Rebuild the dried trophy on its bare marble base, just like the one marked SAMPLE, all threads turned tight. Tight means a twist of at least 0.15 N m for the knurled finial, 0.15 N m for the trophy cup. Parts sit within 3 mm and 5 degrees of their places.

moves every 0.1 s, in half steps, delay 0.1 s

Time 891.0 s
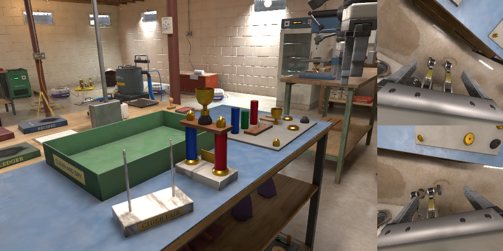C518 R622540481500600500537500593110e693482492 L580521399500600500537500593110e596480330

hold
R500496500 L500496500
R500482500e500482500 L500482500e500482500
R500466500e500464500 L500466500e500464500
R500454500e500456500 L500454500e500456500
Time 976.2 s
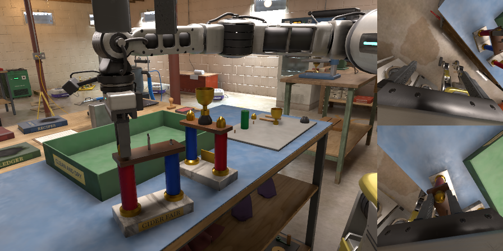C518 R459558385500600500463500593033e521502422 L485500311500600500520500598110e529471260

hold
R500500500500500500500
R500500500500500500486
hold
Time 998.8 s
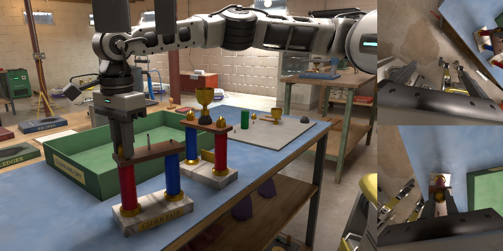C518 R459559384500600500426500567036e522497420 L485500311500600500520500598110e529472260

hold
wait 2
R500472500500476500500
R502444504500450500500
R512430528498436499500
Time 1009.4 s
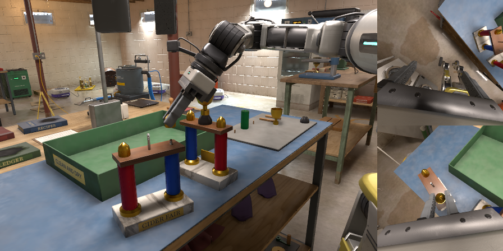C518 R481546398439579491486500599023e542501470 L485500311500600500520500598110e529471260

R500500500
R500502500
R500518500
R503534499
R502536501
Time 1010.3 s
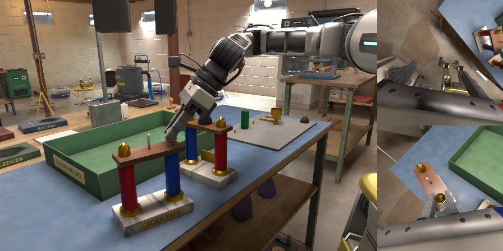C518 R481555398439579491485500599023e542506470 L485500311500600500520500598110e529471260

hold
hold
R502502501500500500515
hold
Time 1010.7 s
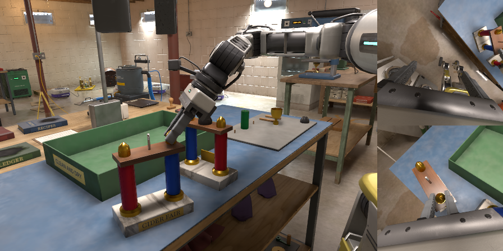C518 R481556398439579491485500599023e542506470 L485501311500600500520500598110e529471260

hold
R500500500
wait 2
R500498500505500479500
R502498501507500454500
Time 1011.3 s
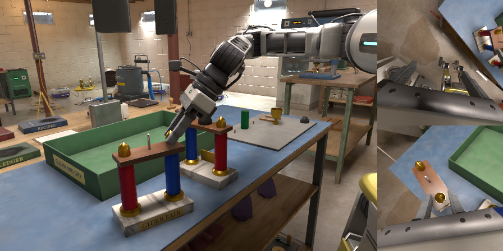C518 R482557398441580491486500599038e541505469 L485500311500600500520500598110e529472260

R502500501510500436500
R506504499511498427500
R508504498512482437500
R508506498509464455500
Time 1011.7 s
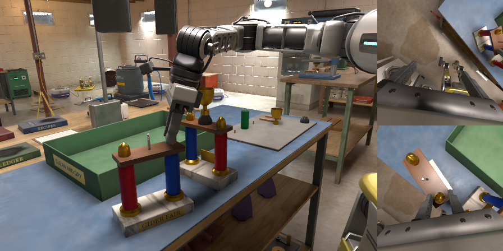C518 R482557399484599498483499599038e532501457 L485501311500600500520500598110e529471260

R504504501504458476500
R502502501503460492500
R500500500501476498500
R500500500500492500500
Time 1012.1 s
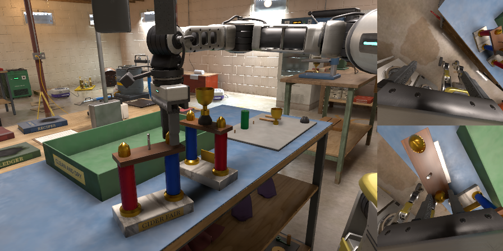C518 R483557399500600500457500590038e530501453 L485500311500600500520500598110e529471260

hold
R500502500
hold
hold
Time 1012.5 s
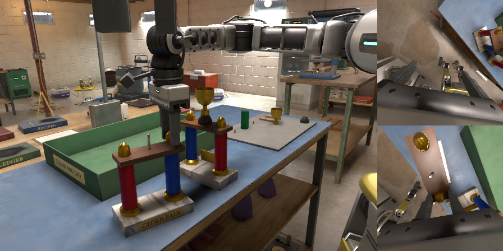C518 R483557399501600500454500589038e530501453 L485500311500600500520500598110e529471260

R500500500500500500481
hold
hold
hold
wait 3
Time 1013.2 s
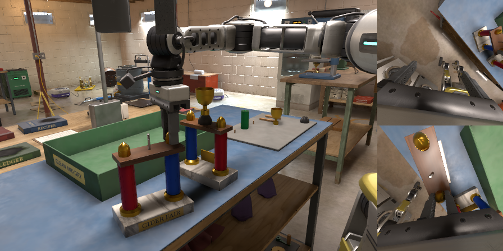C518 R483558399501600500454500589023e530502453 L485501311500600500520500598110e529471260

hold
R500500500500500500495
hold
R500500500500526500500
R500500500500572500500
R500500500499602502500
R500500500499612502500
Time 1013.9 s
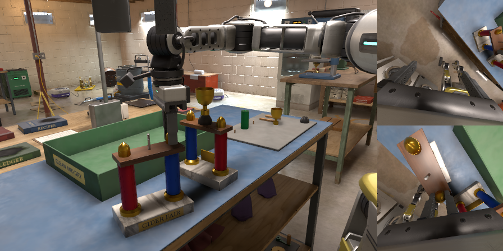C518 R483558399500600500488500599023e530501453 L485501311500600500520500598110e529471260

R500500500500614500500
R500500500500614500500
R500500500500614500500
R500500500500614500500
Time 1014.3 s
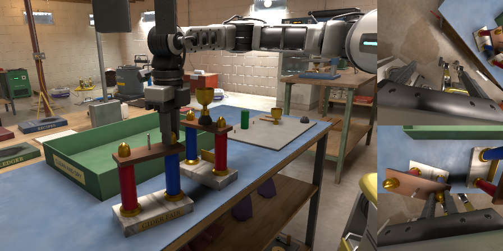C518 R483558399500600500559500581023e530501454 L485500311500600500520500598110e529471260

R500500500500614500500e502492501
R500500500500614500500
R500500500500614500500
R500500500500612500500
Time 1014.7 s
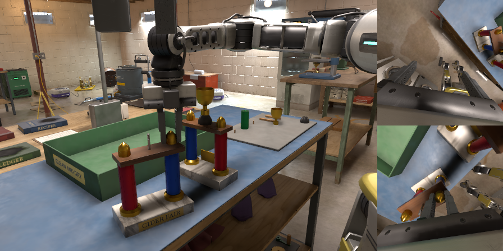C518 R483558399500600500600500497023e530500453 L485500311500600500520500598110e529471260

R500500500500612500500
R500500500500614500500e503490502
R500500500499614502500
R501500498499614502500
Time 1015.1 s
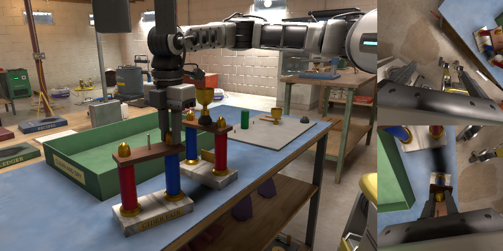C518 R483558399500600500563500422023e530499453 L485501311500600500520500598110e529472260

R500500500500614500500
R500500500498614499500
R500500500500614500500
R500500500500614500500
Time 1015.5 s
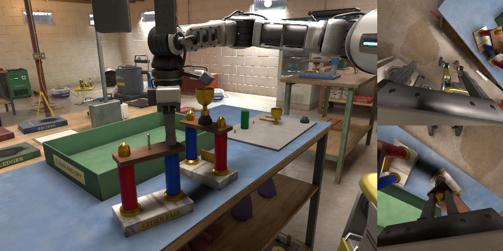C518 R483558399500600500493500400023e530498453 L485500311500600500520500598110e529472260

R500500500500614500500
R500500500500614500500e501488498
R500500500499614502500
R500500500500614500500
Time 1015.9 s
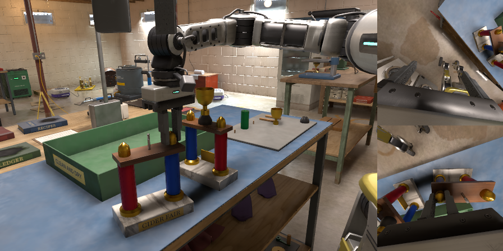C518 R483558398500600500419500441023e530496453 L485501311500600500520500598110e529472260

R500500500498614499500
R500500500499614502500
R500500500500588500500
R500500500500542500500
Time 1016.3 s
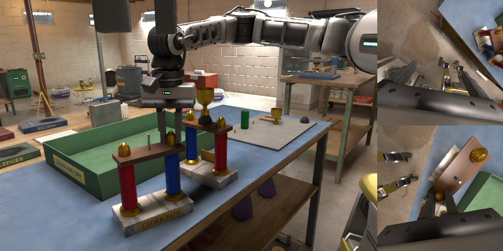C518 R483558398499600500403499523023e530495453 L485500311500600500520500598110e529472260

R500500500500510500510
hold
hold
hold
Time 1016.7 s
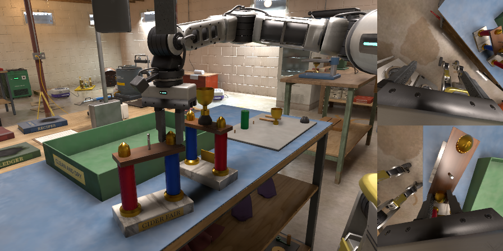C518 R483558398500600500408500540033e530495452 L485500311500600500520500598110e529472260

R500500500500474500500
R500500500500426500500
R500500500500394500500
R500500500500384500500
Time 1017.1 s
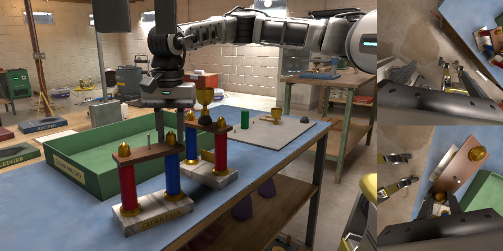C518 R483558398500600500400500494033e530496453 L485500311500600500520500598110e529472260

R500500500500382500500e498502499
R500500500500380500500
R500500500500380500500
R502500501502382501500
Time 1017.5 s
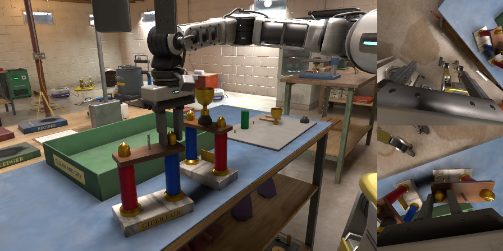C518 R483558398500600500443500418033e530497453 L485500311500600500520500598110e529471260

R500500500500382500500
R500500500500382500500
R500500500500382500500
R500500500500382500500
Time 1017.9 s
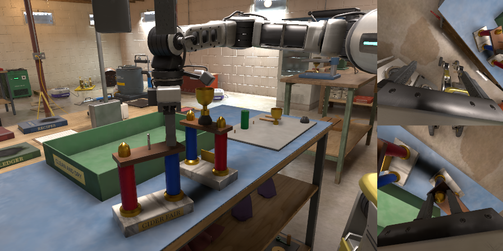C518 R483558398500600500528500404033e530499453 L485501311500600500520500598110e529471260

R500500500500382500500
R500500500500382500500
R499500502500382500500e500500500
R499500502500382500500
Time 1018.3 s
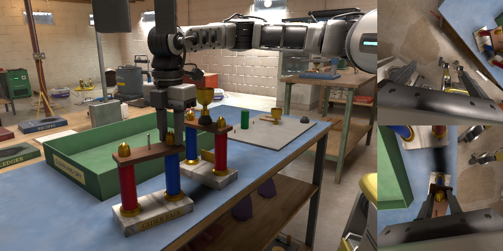C518 R483558398500600500588500452033e530500453 L485501311500600500520500598110e529471260

R500500500500382500500
R500500500500382500500
R500500500500382500500
R500500500500382500500
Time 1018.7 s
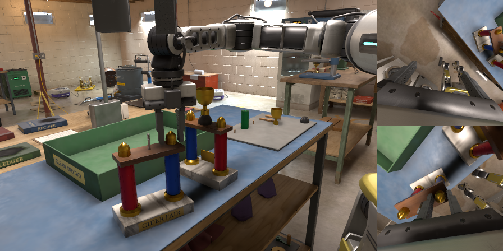C518 R483558399500600500587500548033e530501453 L485500311500600500520500598110e529472260

R500500500500382500500
R500500500500382500500
R500500500500382500500e500498500
R500500500502382501500
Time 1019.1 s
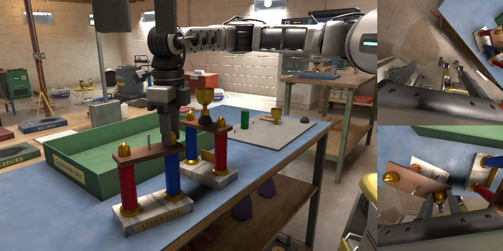C518 R483558399500600500517500599033e530502454 L485500311500600500520500598110e529471260

R498500499502380501500
R498500499500380500500
R500500500500408500500
R500500500500458500500
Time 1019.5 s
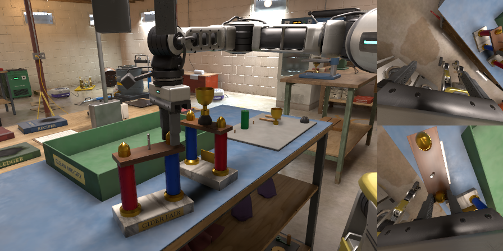C518 R483558399499600500439500579033e530502454 L485501311500600500520500598110e529471260

R500500500500490500500
hold
hold
R500500500500500500486
hold
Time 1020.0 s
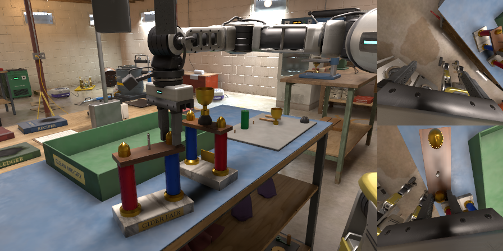C518 R483558399499600500435500576033e530502454 L485501311500600500520500598110e529471260

hold
R500500500
R500500500500528500495
R500500500500574500500
